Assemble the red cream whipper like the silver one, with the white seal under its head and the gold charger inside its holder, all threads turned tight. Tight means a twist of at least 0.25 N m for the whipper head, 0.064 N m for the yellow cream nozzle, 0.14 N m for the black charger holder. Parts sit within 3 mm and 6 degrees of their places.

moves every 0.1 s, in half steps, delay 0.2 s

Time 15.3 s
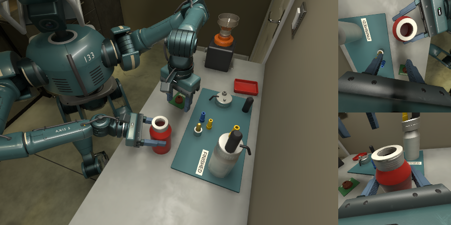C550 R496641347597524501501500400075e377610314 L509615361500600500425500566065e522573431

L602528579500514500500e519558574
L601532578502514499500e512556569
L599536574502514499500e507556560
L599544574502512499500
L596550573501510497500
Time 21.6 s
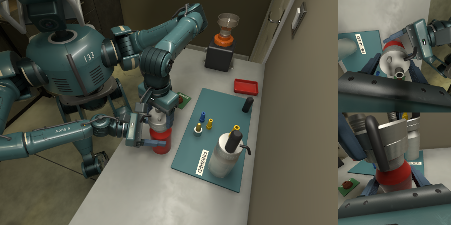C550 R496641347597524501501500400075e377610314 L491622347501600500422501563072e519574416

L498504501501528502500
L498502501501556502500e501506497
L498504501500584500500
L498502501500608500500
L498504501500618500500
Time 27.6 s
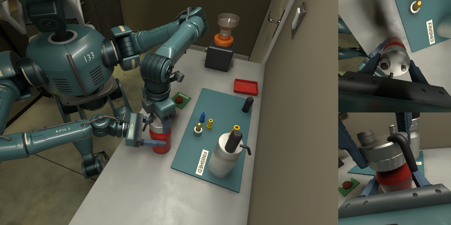C550 R496641347597523501501500400075e377610314 L491624347500600500545500411071e520576416

L500500500501610502500
L500500500501620502500e507518496
L498500501498622501500
L498500501498618501500
L498500501499616503500e507516496
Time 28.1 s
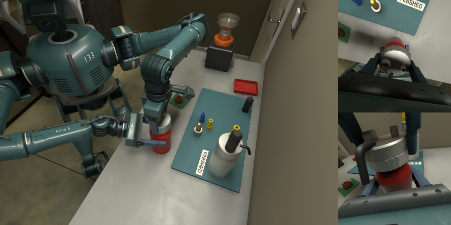C550 R496641347597523501501500400075e377610314 L491624347500600500458500409071e522580414

L498500501499618503500
L498500501499616503500
L497500499499604503500e503512496
L497500499499582503500
L497500499499548503500
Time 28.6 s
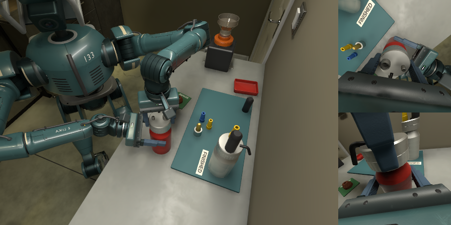C550 R496641347597524501501500400075e377610314 L491624347501600500400501504071e523585413

L498500501
hold
L498500501501500502500
hold
L498500501501500502514
hold
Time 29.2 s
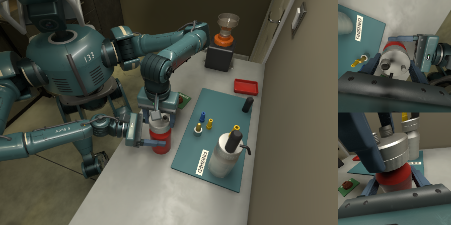C550 R496641347597523501501500400075e377610314 L491624347501600500403501525071e524586413

hold
hold
L500498500500494500500
L500488500500470500500
L499478498500440500500
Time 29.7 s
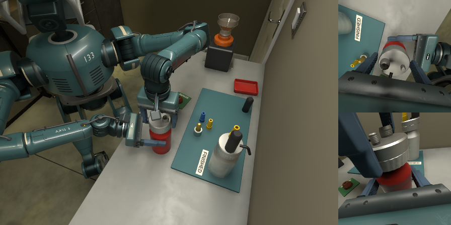C550 R496641347597523501501500400075e377610314 L491624347500600500403500523085e524586413

L499466498500412500500
L502460499500394500500e488466507
L503468501501386502500e487466509
L500480500501386502500e489474508
L500490500500386500500e490478507
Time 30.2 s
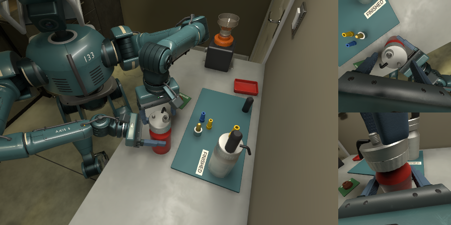C550 R496641347597523501501500400075e377610314 L491616347500600500418500443085e521579414

L502498499500386500500e492480506
L502502499500384500500
L500500500500386500500
L500500500500386500500e490478507
L500500500501386502500
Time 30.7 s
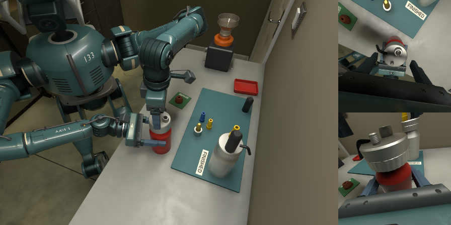C550 R496641347597523501501500400075e377610314 L491615347500600500501500400085e519575415

L500500500501384502500
L502500499502384499500e486478508
L501500497502386499500
L500500500500386500500e482474509
L500500500500386500500
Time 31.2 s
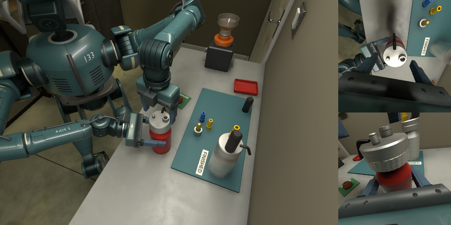C550 R496641347597523501501500400075e377610314 L490615347500600500594500465085e515568417

L500498500500386500500
L502500499500386500500
L502500499500386500500e491486505
L500500500500384500500e500498500
L500502500500386500500
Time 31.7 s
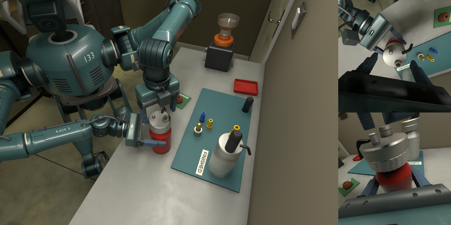C550 R496641347597523501501500400075e377610314 L491615347500600500581500559085e512563419

L500502500501386502500e500502500
L500502500501386502500
L502518499501384502500e504504498
L500532500500388500500e504504498
L502544499502404499500e497498499
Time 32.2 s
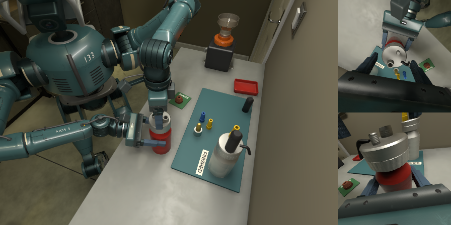C550 R496641347597523501501500400075e377610314 L491615347500600500485500599085e511562419

L500544500500424500473
L500528500500458500500
L501508502500486500500
hold
hold
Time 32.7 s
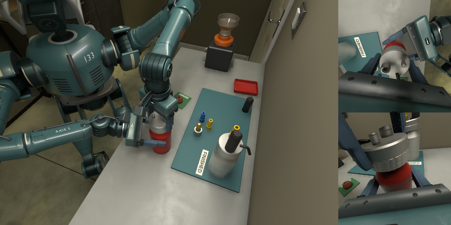C550 R496641347597523501501500400075e377610314 L491624347500600500426501567071e511562419

hold
L500502500501538502500
L500502500501578502500
L498502501500602500500
L499502503500614500500
L499502503500618500500e516522496
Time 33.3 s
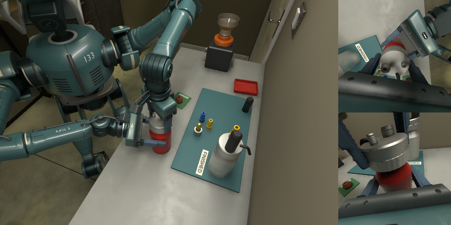C550 R496641347597523501501500400075e377610314 L491624347500600500455500589071e514566418

L498502501500618500500
L498502501500618500500
L500502500500620500500
L500502500500620500500e513522495
L498502501500620500500
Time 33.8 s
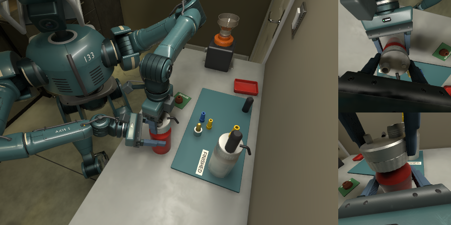C550 R496641347597523501501500400075e377610314 L491624347500600500559500580071e518572417

L498502501500620500500
L498502501500618500500e509520495
L498502501500618500500
L498502501500618500500
R502506499 L498502501501618502500e509518495
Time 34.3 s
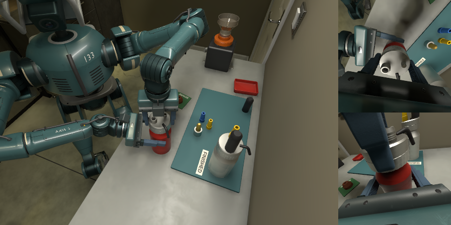C550 R496641347597523501501500400075e377610314 L491624347501600500598499481071e521578415

L498502501501620502500
L498502501499618503500
L498502501499620503500e505516497
L498502501501618502500
L496504502500616500500
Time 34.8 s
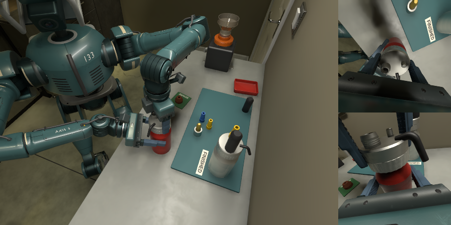C550 R496641347597523501501500400075e377610314 L491624347500600500526500404071e523583414

L496502502501598502500
L498504501501578502500
L498504501500562500500e502504499
L498502501500550500500
L496502502501532502500
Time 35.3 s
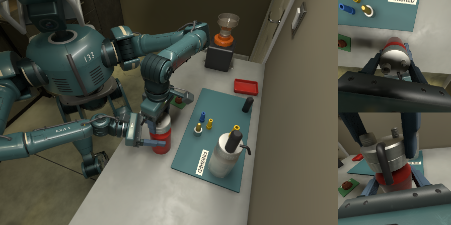C550 R495641347597523500500500400075e377610314 L491625347500600500446500416070e524586412

hold
hold
L500502500500508500514
hold
hold
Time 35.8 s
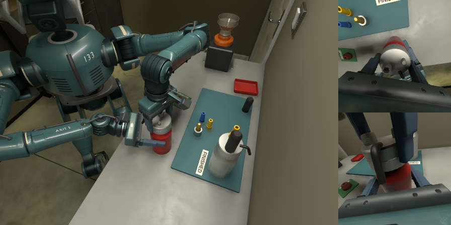C550 R495641347597524498498500400074e377610314 L491625347500600500430500429071e524586412

hold
hold
hold
L500486500
L503470501500496500500
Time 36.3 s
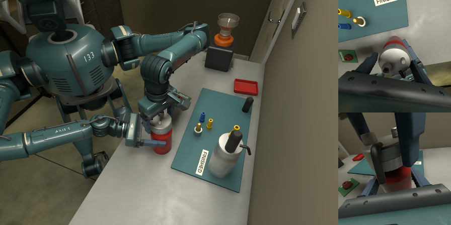C550 R496641347597524501501500400074e377610314 L491625347500600500427500431085e524587412

L519448506500478500500
L542436514500454500500e495464528
L569460527500422500500e502468551
L589496534500396500460e514494560
L590520533500388500460e520514555
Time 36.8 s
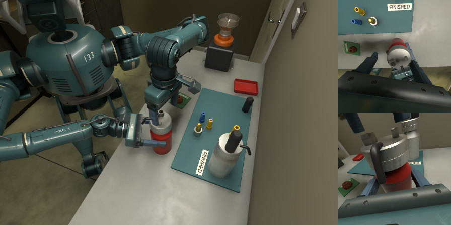C550 R496641347597524501501500400074e377610314 L499613351500600500456500410085e523580418

L582530531500386500460e519518549
L576536527500386500463e516520543
L574538528502386499500e515522540
L573544526502386499500e513524536
L571552526500388500500e511524537
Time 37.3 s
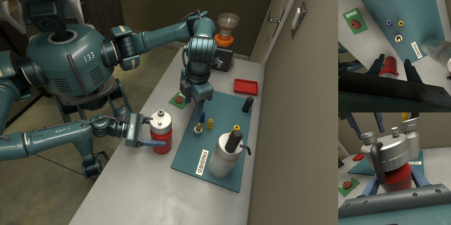C550 R496641347597524501501500400074e377610314 L522621359500600500559500419043e528585432

L567564528500394500500
L561568524502408499500
L537558514502438499500
L516540505499466498500
L505520502499484498500
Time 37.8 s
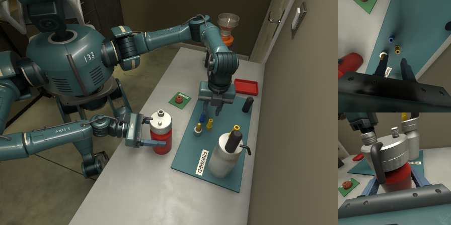C550 R496641347597524501501500400074e376610314 L538637366499600500600501494033e530593439

hold
L500500500
hold
L500502500
L500512500
L503526501
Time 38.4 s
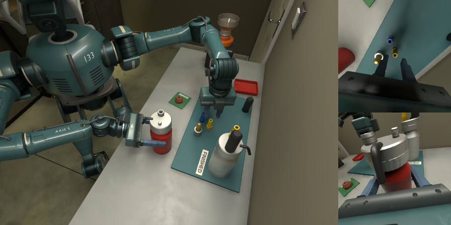C550 R496641347597524501501500400074e377610314 L538640366500600500600500501033e531594440

L503542501
L502552499
L500550500
L501536502
L501522502
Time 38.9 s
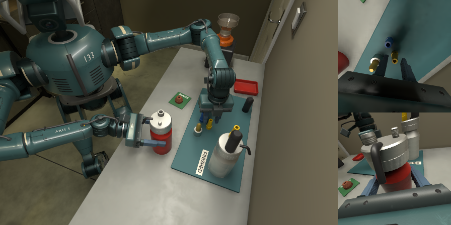C550 R496641347597524501501500400074e377610314 L539651366500600500600500501033e531597441

L500512500
hold
hold
L500500500500500500474
hold
hold
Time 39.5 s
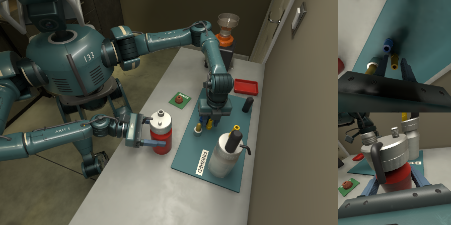C550 R496641347597524501501500400074e377610314 L539654366500600500600500501033e532598441

hold
hold
hold
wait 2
L500494500
L499480498500498500500e497486499
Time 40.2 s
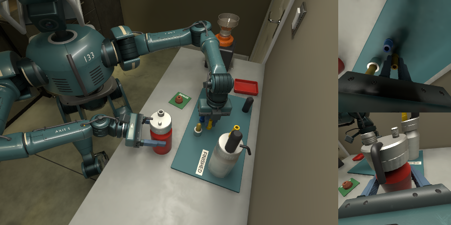C550 R496641347597524501501500400074e377610314 L539654366500600500600500501017e532598441

L495450496500478500500
L487422493500454500500
L472406486501428502500
L458400477501406502500
L446408472503394501500e479442466
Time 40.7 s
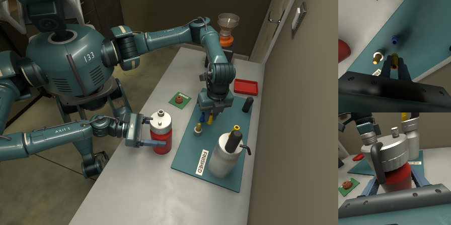C550 R496641347597524501501500400074e377610314 L535638364500600499594500534017e530592439

L441420470502390499500
L437430468500390500500
L437438468501392502500
L434442465501390502500e466446462
L427446462500390500500e459442461
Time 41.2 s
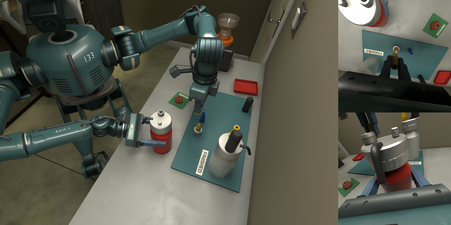C550 R496641347597524501501500400074e377610314 L519616356500600500520500598017e524578429

L416452457500388500500e451442456
L412462454500394500500
L416484457500412500500
L428508464499432503500
L459520479499460503500
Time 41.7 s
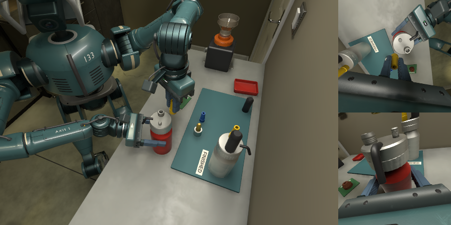C550 R496641347597523501501500400074e377610314 L496605344501600500430500571017e511563417

L487520493500484500500
L500512500500496500500
hold
hold
hold
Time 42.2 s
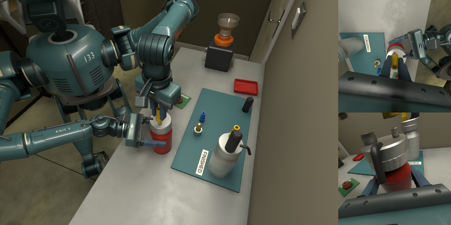C550 R496641347597523501501500400074e377610314 L491609342500600500418500557017e509562414

L502504499
L502508499
L502518499
L500526500
L500524500
L500514500500504500500
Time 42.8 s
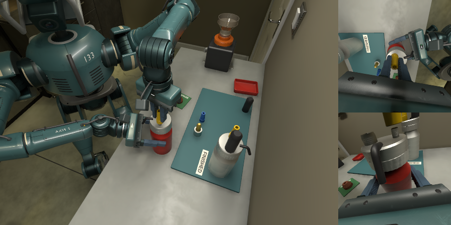C550 R496641347597524501501500400074e377610314 L491612342500600500418500557017e510564414

L500506500500526500500
L500506500500554500500
L500506500500586500500
L500506500500606500500e513518495
L500506500500616500500
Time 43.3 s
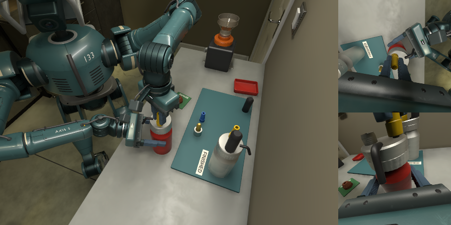C550 R496641347597524501501500400074e377610314 L491614342500600500446500584017e512567413

L500506500500620500500
L500506500500618500500
L500506500498620501500
L500506500498620501500e510518497
L500506500500618500500
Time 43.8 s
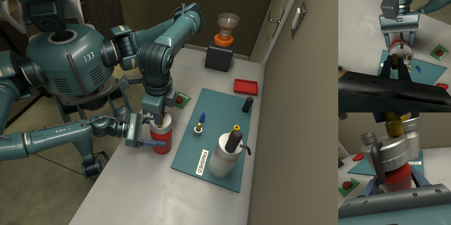C550 R496641347597524501501500400074e377610314 L491614342501600500551500586017e516573411

L500506500500620500500
L500506500500620500500
L500506500500620500500
L500506500500618500500e508518494
L500506500500618500500
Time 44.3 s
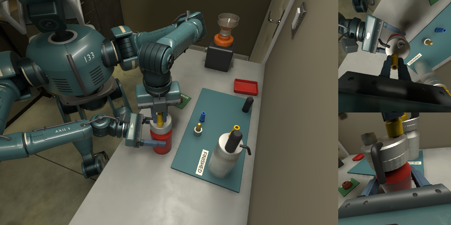C550 R496641347597524501501500400074e377610314 L491614342500600499600500503017e518577410

L500506500500620500500
L500506500501620502500
L500506500501620502500e501504497
L500504500500618500500e497494504
L500504500500620500500
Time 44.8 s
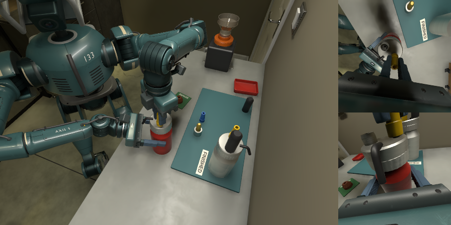C550 R496641347597524501501500400074e377610314 L491614342500600500537500407017e520581408

L500504500500620500500e500500500
L500504500500620500500e500498500
L500504500500620500500e500498500
L500504500500618500500e498496501
L500504500500618500500
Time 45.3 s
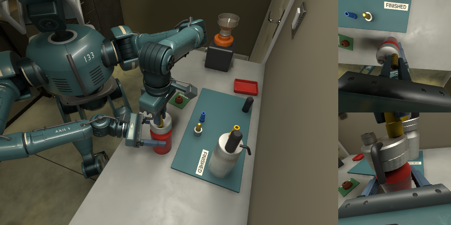C550 R496641347597524501501500400074e377610314 L491614342500600500441500419017e519581408

L500504500501616502500
L500504500501596502500e502510495
L500504500500572500500
L500504500500542500500
hold
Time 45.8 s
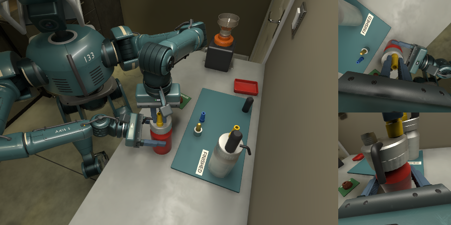C550 R496641347597524501501500400074e377610314 L491614341500600500401500510017e520583407

hold
L500504500500500500510
hold
hold
hold
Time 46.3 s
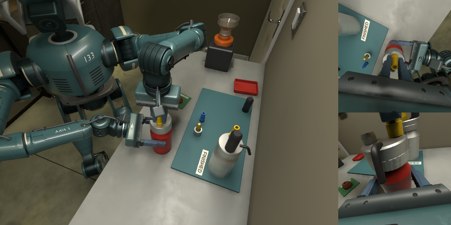C550 R496641347597524501501500400074e377610314 L491614341500600500401500517026e520583407

L500500500500492500500
L500500500500450500500
L500500500500406500500
L500498500500388500500e497482511
L502498499500382500500
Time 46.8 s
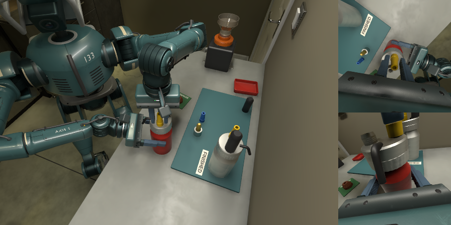C550 R496641347597524501501500400074e377610314 L491614342500600500402500480027e520582407

L500500500500382500500
L500502500500382500500e496482509
L500500500500384500500
L500500500500384500500
L502500499500382500500e491480509
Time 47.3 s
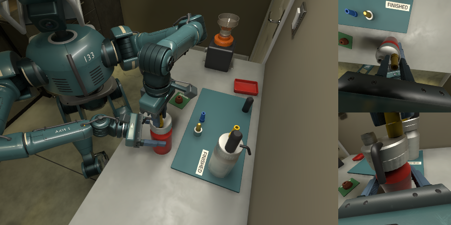C550 R496641347597524501501500400074e377610314 L491614342500600500474500403027e518577409

L502500499500382500500
L500498500500382500500
L500500500500384500500e491480509
L503502501500382500500
L500500500500382500500e487476509
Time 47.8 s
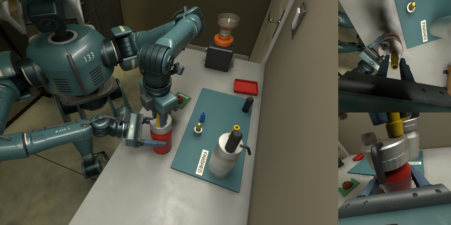C550 R496641347597524501501500400074e377610314 L491614342500600500568500427027e516573411

L500500500500384500500
L500500500500382500500
L502500499501382502500e484476509
L502500499500390500480
L500498500500432500500
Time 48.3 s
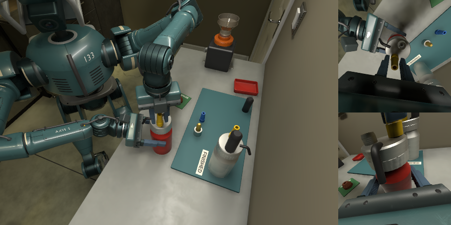C550 R496641347597524501501500400074e377610314 L491614342500600500596500529027e513568413

L500500500500476500500
hold
L502500499500510500500
L502500499500550500500
L500500500500594500500
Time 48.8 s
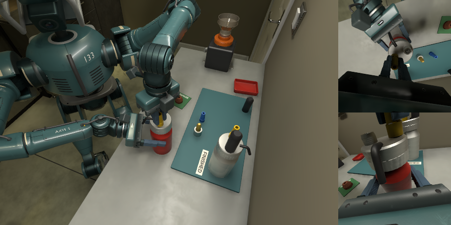C550 R496641347597524501501500400074e377610314 L491614342500600500576500565017e511564414

L500500500500614500500e515520494
L500500500498618501500
L500500500498616501500
L500500500500616500500e511520494
L500502500500618500500
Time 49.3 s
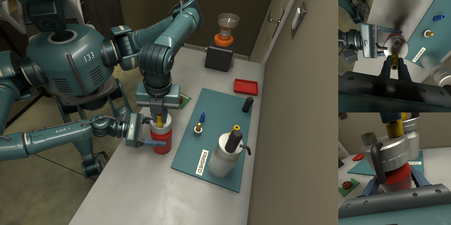C550 R496641347597524501501500400074e377610314 L491614342500600500595500468017e515570412

L500502500500618500500
L500502500500618500500e508518494
L500502500498620501500
L500502500498618501500
L500502500500618500500e507518492
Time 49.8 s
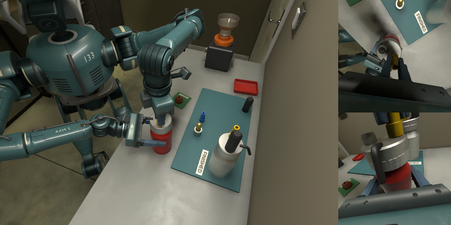C550 R496641347597524501501500400074e377610314 L491614342500600500524500403017e517575410

L500502500500618500500
L500502500500616500500
L500502500500618500500e503514494
L500502500500618500500
L500502500500616500500
